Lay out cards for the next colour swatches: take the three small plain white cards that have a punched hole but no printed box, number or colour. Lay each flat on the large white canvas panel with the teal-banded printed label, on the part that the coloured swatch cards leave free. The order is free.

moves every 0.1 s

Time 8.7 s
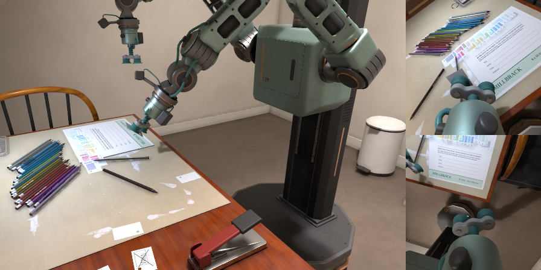C524 R442551503502599486415509552040e492476565 L454586441438578489527534590000e543489448

L480503541512499487500e487516498
L481505540511498486500e484522497
L481508537510497485500e480527502
L483511534509497485500e477531507
L487514527508496484500e477534510
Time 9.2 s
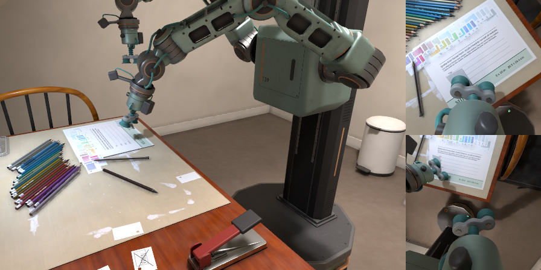C524 R442551503502599486415509552040e492476565 L444590462463593502528509596000e533502449

L491518518507495483500
L495519509505496485500
L498518503504497488500
L500513501502498493500
L501510500
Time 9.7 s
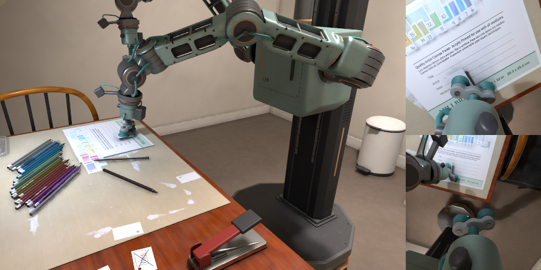C524 R442551503502599486415509552040e492476565 L442599465484598507522497597000e525518456

L501506500500500499500
L500504500
hold
L500502500501500501530
hold
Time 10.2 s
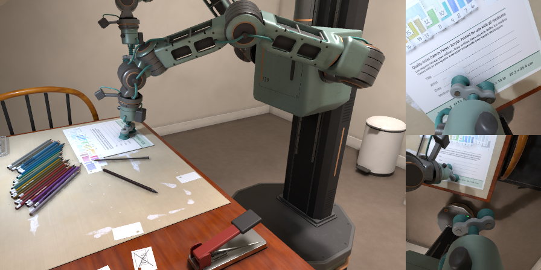C524 R442551503502599486415509552040e492476565 L443600465484599507522497597000e524519456

hold
L500501499500500500500
L500501499
hold
hold
L501489499500500502500
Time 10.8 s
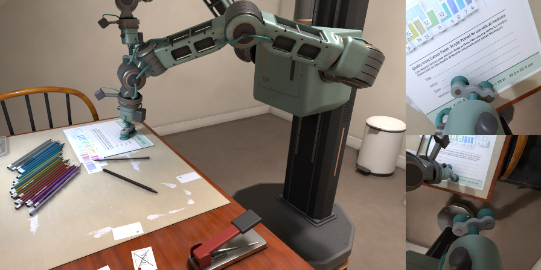C524 R442551503502599486415509552040e492476565 L442600465485599507522497597040e524519456

L503477497500499505500
L510471490499499510500
L519472482498499514500
L527477475498498515500
L532482470497498514500
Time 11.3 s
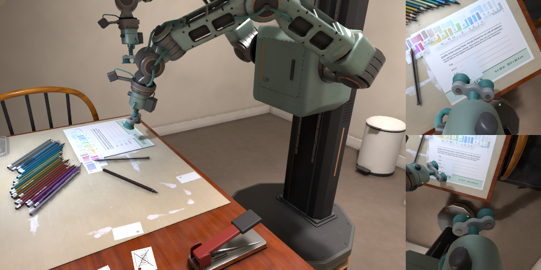C524 R442551503502599486415510551040e492476565 L450587458465594504520503598040e536500443

L534486468496499512500
L535489467496499511500e535474473
L536492466495498511500
L536493467494497511500
L535494466493497510500
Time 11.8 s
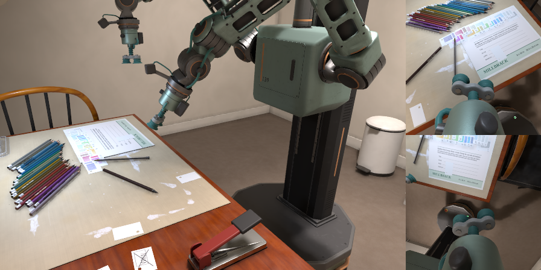C524 R442551503502599486415510552040e492476565 L468582441446584496515515598040e556486427

L535496466492497509500
L536498466491497508500
L537499466491497506500
L537501466491496503500
L536502466491496501500
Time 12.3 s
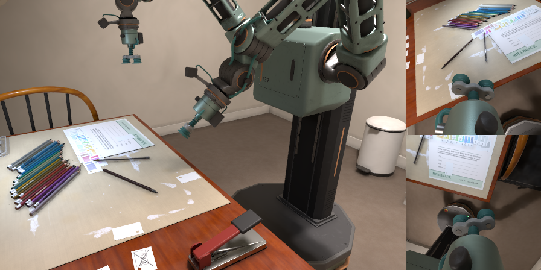C524 R442551503502599486415509551040e492476565 L490580420434572478505533594040e572482417

L534504467492496499500
L531506470494496498500
L523507478496497498500
L514509487498498498500
L506507494499499499500
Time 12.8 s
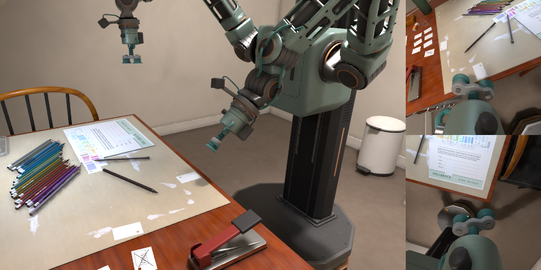C524 R442551503502599486415509552040e492476565 L504584406437571468500542591040e580482411

L501504499
hold
hold
hold
L497501498502500496500
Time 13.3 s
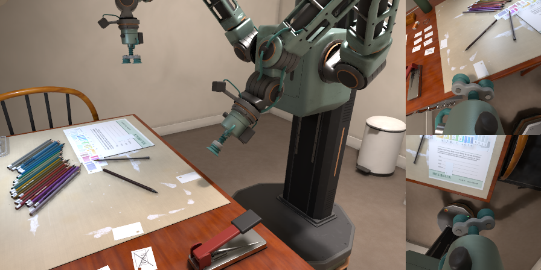C524 R442551503502599486415509552040e492476565 L505585406437571467500542591040e580483411

L493503496504500491500
L490505495506500487500
L488506494508500485500
L488507494509500485500
L489507495508499484500
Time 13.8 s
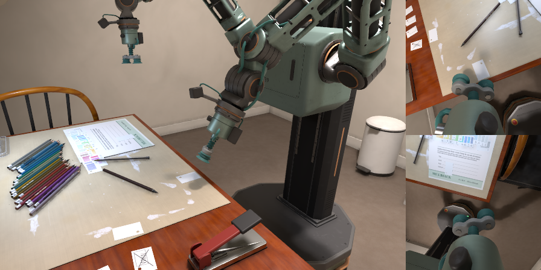C524 R442551503502599486415509552040e492476565 L499587403456587477509529595040e574484413

L490508495508500484500
L491509496508500484500
L492509496508500484500
L493510496508500485500
L494511497508499485500
